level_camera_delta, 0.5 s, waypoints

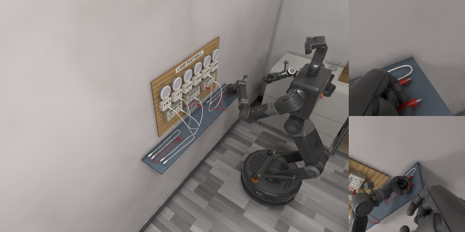R 705 1139 1622, -70 6 -72, -66 33 67, 9, tips 18 30 107, 18 64 108, 7 43 74, -10 41 66, -22 39 60. L 456 1271 1669, 29 91 31, 74 0 -67, 0, tips 18 -35 105, 19 -56 107, 6 -43 72, -10 -40 63, -21 -39 57. Base. Camera 2149, -3 68 73, 100 5 0

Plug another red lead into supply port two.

R500500500500500500499t500501499i500500500m500500499r500500499l500500500 L499479501500500500500t500493497i502509496m500500494r500500495l501500497 B500500500
